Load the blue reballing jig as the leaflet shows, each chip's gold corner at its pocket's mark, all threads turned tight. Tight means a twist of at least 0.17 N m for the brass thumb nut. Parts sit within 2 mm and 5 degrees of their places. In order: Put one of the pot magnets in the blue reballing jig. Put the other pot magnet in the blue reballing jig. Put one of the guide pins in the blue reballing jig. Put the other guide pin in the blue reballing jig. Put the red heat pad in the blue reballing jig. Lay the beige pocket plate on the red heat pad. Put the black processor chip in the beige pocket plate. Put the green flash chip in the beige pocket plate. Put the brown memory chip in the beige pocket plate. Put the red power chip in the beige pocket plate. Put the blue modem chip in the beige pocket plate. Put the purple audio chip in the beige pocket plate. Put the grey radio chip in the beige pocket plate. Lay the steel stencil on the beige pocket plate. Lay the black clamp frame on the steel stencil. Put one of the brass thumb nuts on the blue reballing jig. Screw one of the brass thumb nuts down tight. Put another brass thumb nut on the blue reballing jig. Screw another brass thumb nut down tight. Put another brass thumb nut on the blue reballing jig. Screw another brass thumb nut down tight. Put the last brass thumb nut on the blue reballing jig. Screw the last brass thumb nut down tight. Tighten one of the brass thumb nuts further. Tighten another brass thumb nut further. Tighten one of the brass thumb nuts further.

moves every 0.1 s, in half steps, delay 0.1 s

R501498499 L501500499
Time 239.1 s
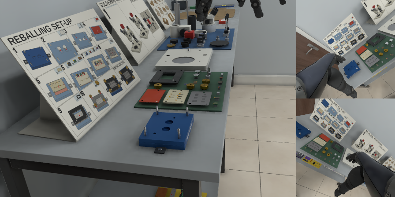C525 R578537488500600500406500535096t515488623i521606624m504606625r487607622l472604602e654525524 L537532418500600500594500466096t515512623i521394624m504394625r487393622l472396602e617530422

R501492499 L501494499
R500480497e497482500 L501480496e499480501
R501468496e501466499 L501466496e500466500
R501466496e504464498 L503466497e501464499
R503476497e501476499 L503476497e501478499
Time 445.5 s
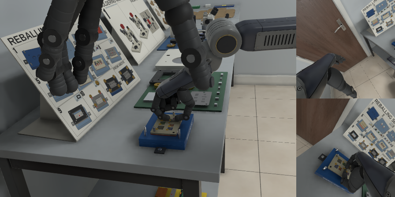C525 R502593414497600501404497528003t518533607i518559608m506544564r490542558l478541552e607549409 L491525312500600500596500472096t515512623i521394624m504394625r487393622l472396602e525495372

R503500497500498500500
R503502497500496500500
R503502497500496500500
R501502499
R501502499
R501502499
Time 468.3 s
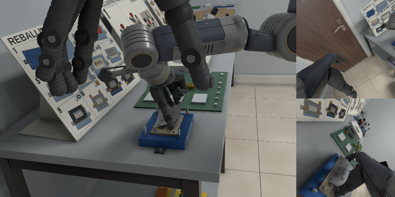C525 R503589418528596496514500599096t515488623i523605624m506606626r490540566l478539560e563543401 L491525312500600500596500472096t515512623i521394624m504394625r487393622l472396602e525495372

hold
Rt500505501i500496501
Rt500501500i500499500m500501499
Rt500505501i500496501m500499500r500500499l500500499
Rt500510502i500494501m500497500r500500497l501500497
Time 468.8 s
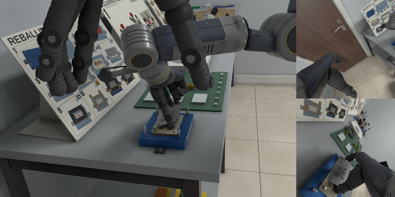C525 R503589418528596496514500599093t515493624i523601625m506602625r490540566l478539560e563543401 L491525312500600500596500472096t515512623i521394624m504394625r487393622l472396602e525495372

Rt500512503i500493502m500495501
Rr500500497
Rt501512501i500492501m500496500r500500497l501500497
hold
Rr500500497
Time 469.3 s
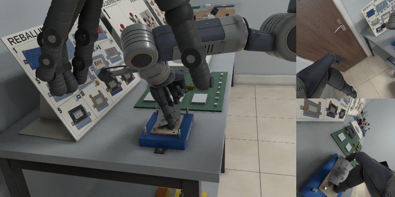C525 R503589418528596496514500599089t515495625i524600625m506599626r490540561l479539555e563543401 L491525312500600500596500472096t515512623i521394624m504394625r487393622l472396602e525495372

Rr500500497l500500498
Rt501508501i499495501m500499500l500500498
R503498500t501505501i499496501m500501500r500501498l500501498
R503496500t501503501i499497501l500501500
R504492498t500502501i500497501m500501500r499502501
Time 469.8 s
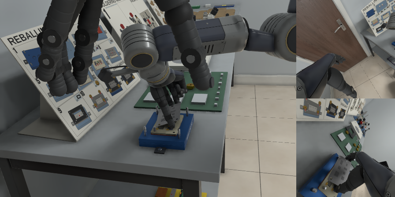C525 R503589418528596496514500599091t515495624i523601625m506600625r490540558l479540553e563543401 L491525312500600500596500472096t515512623i521394624m504394625r487393622l472396602e525495372

R506488500t500502501m500501500r499501502l500500502
R506484500500500503500t500504501i500496501m500499500r500500503l500500502
R506482500500500508500t500509501i500494501m500497500r500500501l500500501
R504486498500498508500t500511501i500495501m500496500r500501498l500501499
Rt500509501i500496501m500496501r500501497l500501498
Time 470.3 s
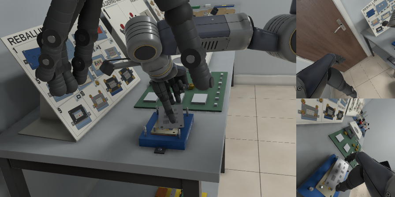C525 R504586418524597497513500599079t515502626i523595626m506598625r490541560l478540554e566544401 L491525312500600500596500472096t515512623i521394624m504394625r487393622l472396602e525495372

Rt500492499i500504499m500501500r500500502l500499502
Rl500499503
Rr500499504
Rl500500502
Rr500500502
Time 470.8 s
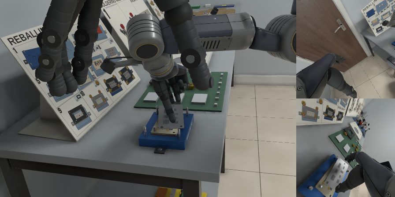C525 R503586418523597497513500599089t515495625i523599625m506599625r490541563l478540557e566544401 L491525312500600500596500472096t515512623i521394624m504394625r487393622l472396602e525495372

R503490500500496500500r500500502l501500502
R501470499500490500500r500500502
R500466497500474500500r500500502
R500482494500448503500l500500501
R498496493500430503500r500499501
R500502492500426503500l500499501
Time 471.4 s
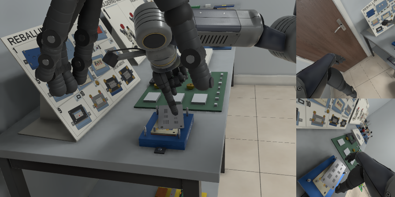C525 R503581418522597503484500599090t515495625i523599625m506599625r490541565l479540559e573547404 L491525312500600500596500472096t515512623i521394624m504394625r487393622l472396602e525495372

R501504493499426501500
R500504494499426501500
R498502493499426501500
R500502492497424503500
R500502494497424503500
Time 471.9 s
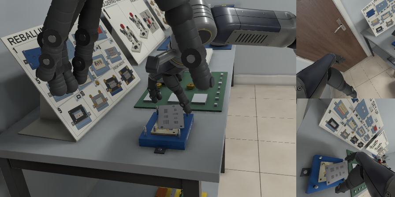C525 R502581416514598516424501565090t515494625i523599625m506599625r490540566l478539560e591550411 L491525312500600500596500472096t515512623i521394624m504394625r487393622l472396602e525495372

R501504496499426501500
R501502496499434501500
R500502497499446501500
R501500499499464501500
R501500499499484501500
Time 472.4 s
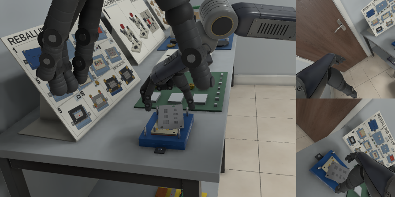C525 R501582415502598520400500510090t515494625i523599625m506599625r490540566l478539560e602550414 L491525312500600500596500472096t515512623i521394624m504394625r487393622l472396602e525495372

hold
hold
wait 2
Rt500499499i498502500m499489500
Rt500496499i495503500m498463486
Rt500494499i494505499m499449464
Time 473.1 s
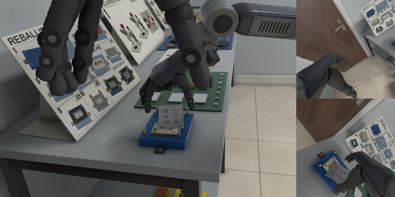C525 R501582415501598519400500506089t515494625i523600625m506597625r490540566l478539560e602550414 L491525312500600500596500472096t515512623i521394624m504394625r487393622l472396602e525495372

Rt500494499i494504499m501461455
Rm501481468
Rm501495486
Rm501498493
Rm500499494
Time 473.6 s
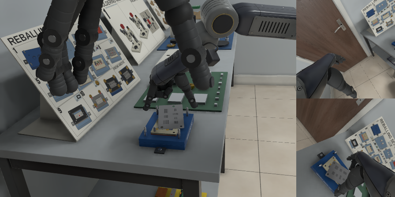C525 R501582415501598519400500506072t515488623i516605624m506544580r490540566l478539560e602550414 L491525312500600500596500472096t515512623i521394624m504394625r487393622l472396602e525495372

Rt500503501i500499500m500500496
R501502499t499514501i499491501
R501504501t500516501i500488501
R501508501t500513499i500491500
R501508501t500508494
